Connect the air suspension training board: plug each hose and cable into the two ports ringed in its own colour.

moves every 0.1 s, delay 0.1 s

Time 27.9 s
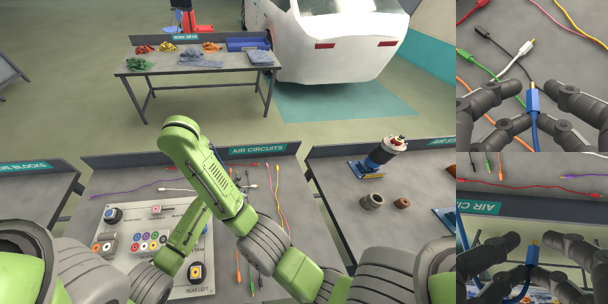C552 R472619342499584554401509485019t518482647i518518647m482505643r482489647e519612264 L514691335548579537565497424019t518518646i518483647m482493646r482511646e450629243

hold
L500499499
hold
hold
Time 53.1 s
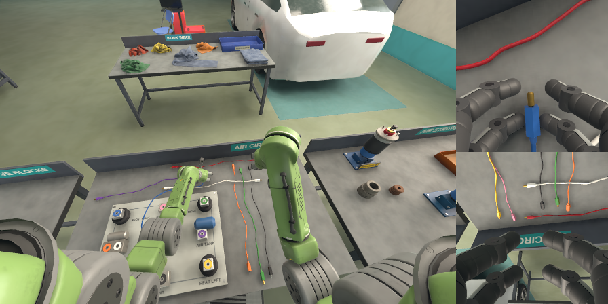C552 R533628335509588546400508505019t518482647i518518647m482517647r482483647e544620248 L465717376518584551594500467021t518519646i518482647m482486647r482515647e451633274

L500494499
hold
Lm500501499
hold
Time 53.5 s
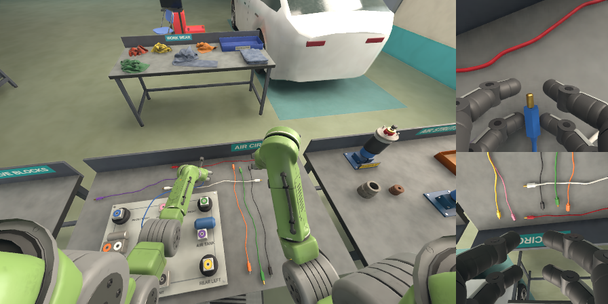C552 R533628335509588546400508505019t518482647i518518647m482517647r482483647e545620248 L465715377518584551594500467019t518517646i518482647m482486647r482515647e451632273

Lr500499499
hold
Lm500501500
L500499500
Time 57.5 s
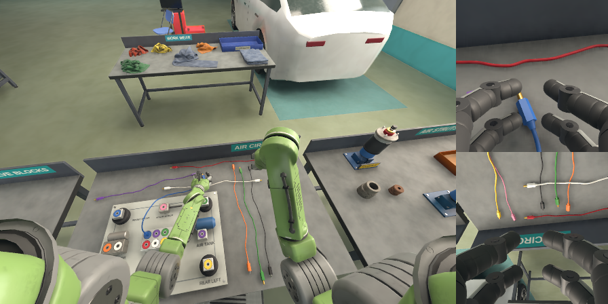C552 R533628335509588546400508505019t518482647i518518647m482517647r482483647e544622249 L463714371504556583600500495019t518518646i518483647m482483647r482518647e451641253

hold
L501500499499497500500
L501501499499493500500
L501500500498492500500
L500500500498491500500
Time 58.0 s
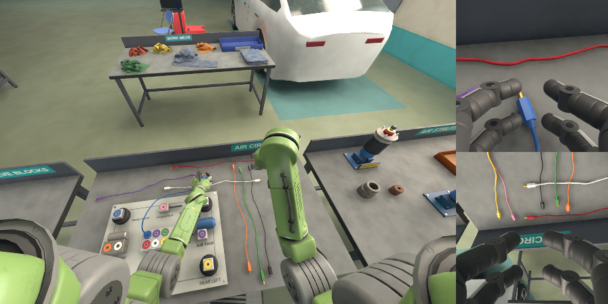C552 R533628335509588546400508505019t518482647i518518647m482517647r482483647e544622249 L464714371500557582600500500019t518518646i518483647m482483647r482518647e451642253

L500500500498491500500
L500501500498491500500
L500500500498491500500
L500501500498492500500
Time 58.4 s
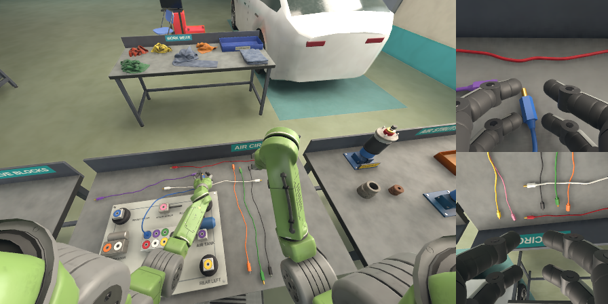C552 R533628335509588546400508505019t518482647i518518647m482517647r482483647e544622249 L463714372490559580599500513019t518518646i518483647m482483647r482518647e452644254

L500504500498493500500
L501507500499494500500
L501507499499496500500
L500505499
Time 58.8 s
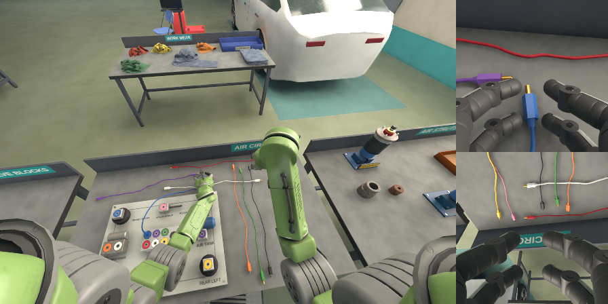C552 R533628335509588546400508505019t518482647i518518647m482517647r482483647e544622249 L463717372481561577597500523019t518518646i518483647m482483647r482518647e454644257

hold
hold
hold
hold
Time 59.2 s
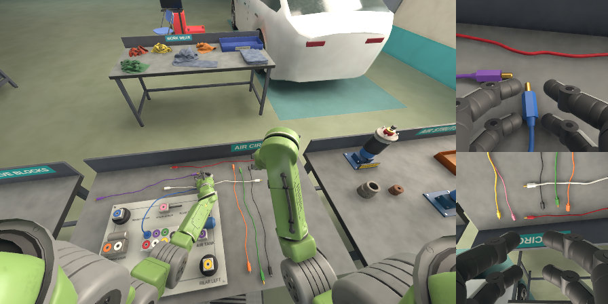C552 R533628335509588546400508505019t518482647i518518647m482517647r482483647e544622249 L463717372480561577597500525019t518518646i518483647m482483647r482517646e455644259

hold
L500500498
Lm500499500
hold
hold
Lm500515496r500497500
Lr500481495
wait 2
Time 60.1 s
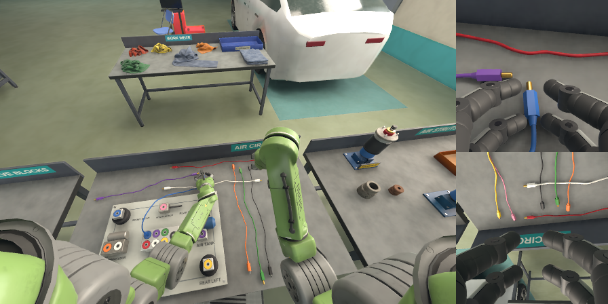C552 R533628335509588546400508505019t518482647i518518647m482517647r482483647e544622249 L463717372480561577597500525019t518518646i518483647m482491644r482514646e454644258

Lm500512496
Lm500518493
Lm500520491
Lm500522489
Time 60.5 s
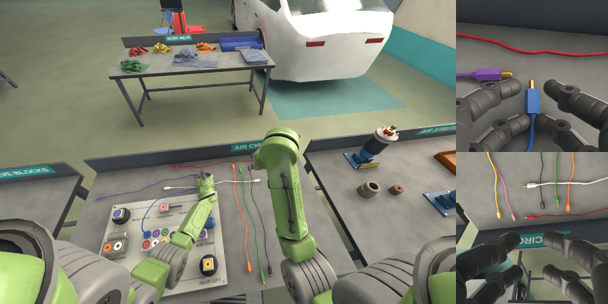C552 R533628335509588546400508505019t518482647i518518647m482517647r482483647e544622249 L463717372480561576597500525019t518518646i518483647m482491646r482510646e454644258

Lm500523487
hold
hold
L497491497499501499500
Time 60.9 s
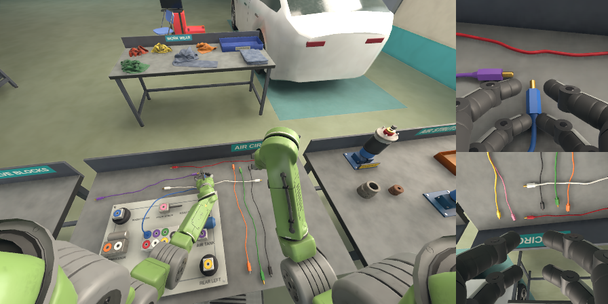C552 R533628335509588546400508505019t518482647i518518647m482517647r482483647e544622249 L463717372480561576597501525019t518518646i518483647m482493646r482512647e455644258

L493481493496504499500
L484476492489508499500
L475476492483513497500
L469479493480516497500m500500499e491486504
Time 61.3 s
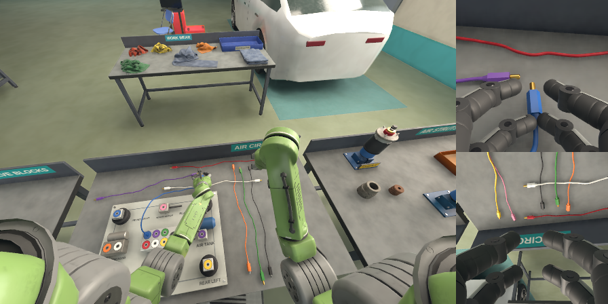C553 R533628335509588546400508505019t518482647i518518647m482517647r482483647e544622249 L460712369485567572598501519019t518518646i518483647m482498643r482513648e452642253

L467483492478517498500m500499499e491489515
L465485490477518499500m500498499
L463486487478517500500m500502499
L460486483479516501500m500506498r500488495
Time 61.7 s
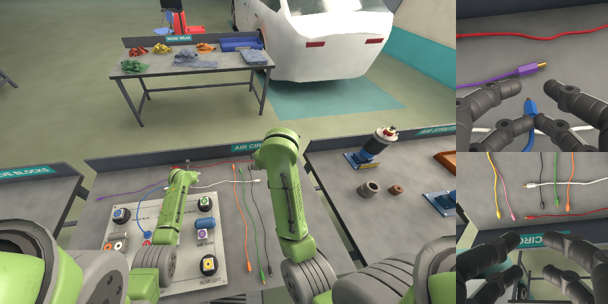C552 R533629335509588546400508505019t518482647i518518647m482517647r482483647e544623249 L447706366502586550600501495019t518518646i518483647m482494643r482508646e449637258

L459485480479515503500m500510498r500487495
L458485477479515505500
L458486476480515505500
L458486475481514506500
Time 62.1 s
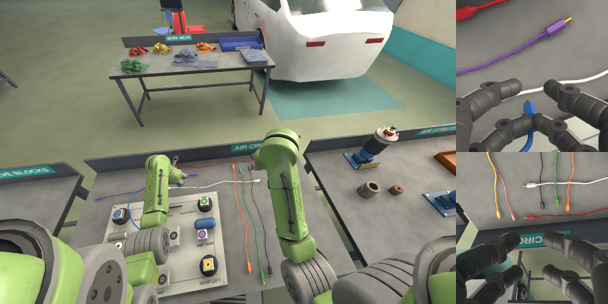C553 R533629335509588546400508505019t518482647i518518647m482517647r482483647e544623248 L431700357507597523596499472019t518518646i518483647m482494645r482507647e443631268

L458487475482514507500
L457488474483514508500
L457489473483514509500
L456490472484514510500
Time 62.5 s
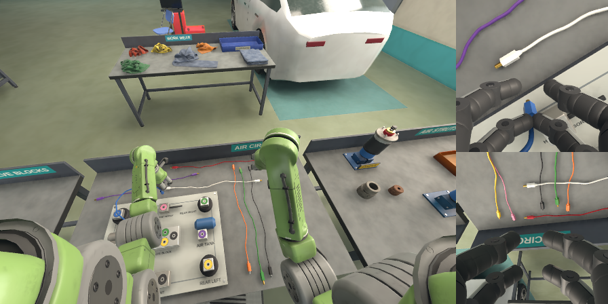C553 R533629335509588546400508505019t518482647i518518647m482517647r482483647e544623248 L413695346501600497588498453019t518518646i518483647m482494645r482507647e438626275

L456490472484514510500
L456491472485514511500
L456491472486514512500
L456491471486515513500
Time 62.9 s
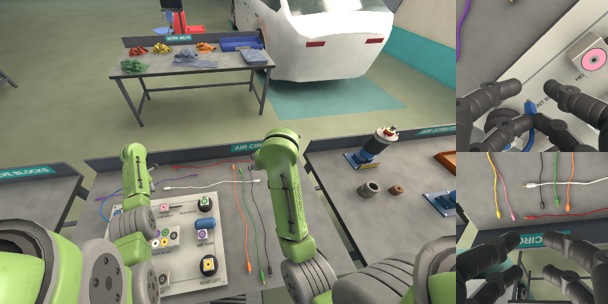C553 R533629334509588546400508505019t518482647i518518647m482517647r482483647e544623248 L395692335485596478577497436019t518518646i518483647m482495645r482507647e434624278

L457492472486515514500
L459496474487514514500
L463501477489513514500
L474507483492510511500
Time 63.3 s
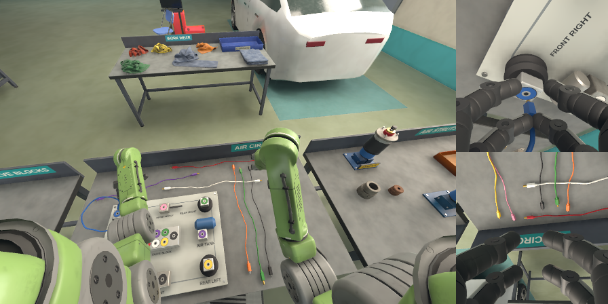C552 R533629335509588546400508505019t518482647i518518647m482517647r482483647e544623248 L376689324464587466562496422019t518518646i518483647m482495645r482507647e433626275

L486511490496506507500
L494509496
hold
L500499499500500501500
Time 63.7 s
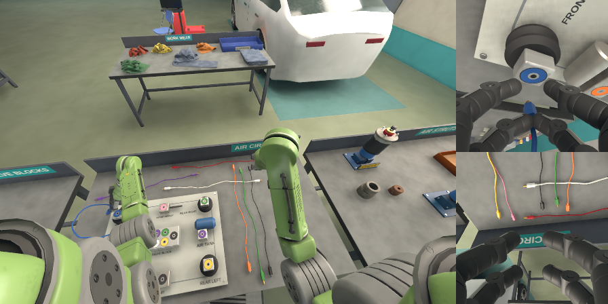C552 R533629335510588546400508505019t518482647i518518647m482517647r482483647e545623249 L369693319452580464555496416019t518518646i518483647m482495645r482507647e433630273

hold
L501499499
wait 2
L501499499
hold
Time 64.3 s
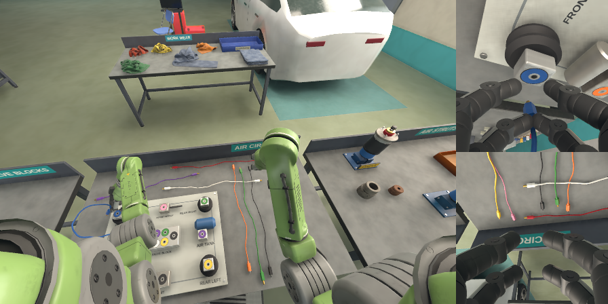C552 R533629335510588546400508505019t518482647i518518647m482517647r482483647e544623248 L368693319451580464555496416019t518518646i518483647m482495645r482507647e433630273

hold
L504498508501496500500
L507497518503492499500
L510495530504487499500
L512495535505485498500
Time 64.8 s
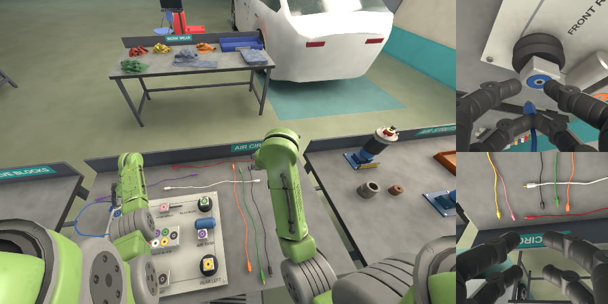C552 R533629335509588546400508505019t518482647i518518647m482517647r482483647e544623249 L370693324455581463561498421019t518518646i518483647m482495645r482507647e432628278

L510495530504487498500
L507496518503491499500
L504497507
L502498501
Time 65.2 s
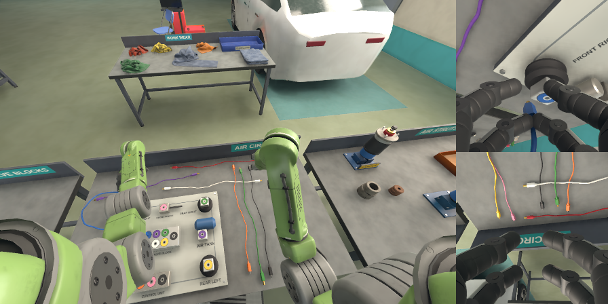C553 R533629334510588546400508505019t518482647i518518647m482517647r482483647e545623248 L374691335463583459573500432019t518518646i518483647m482495645r482507647e428620290

hold
hold
hold
hold
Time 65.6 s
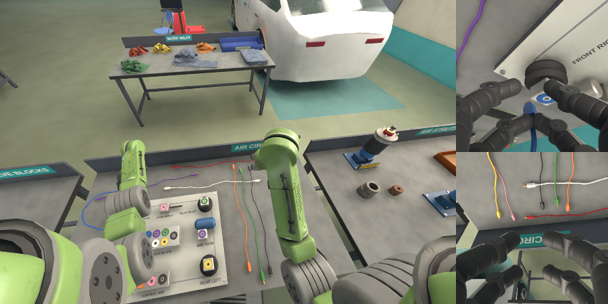C552 R533629334510588546400508505019t518482647i518518647m482517647r482483647e544623249 L374691335463584460573500432019t518518646i518483647m482495645r482507647e427620292

L500498497502500498500
L499497494504499496500
L498497492506499494500
L497496491507499493500
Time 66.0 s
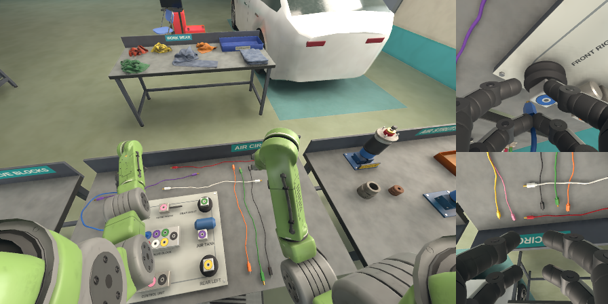C553 R533629334510588546400508505019t518482647i518518647m482517647r482483647e545623248 L374691334466586463574500433019t518518646i518483647m482495645r482507647e427620289

L497496490507498491500
L496496489508498490500
L495496489509498490500e494505483
L495496488509498490500
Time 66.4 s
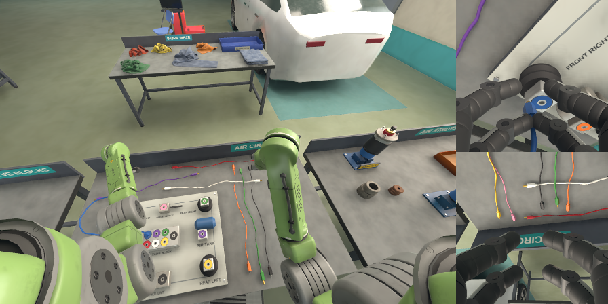C552 R533629334510588546400508505019t518482647i518518647m482517647r482483647e545623248 L372690331479594472575497434019t518518646i518483647m482495645r482507647e425621283

L495495487510498490500
L495495487510498489500
L495496487510497489500
L494496487510497490500
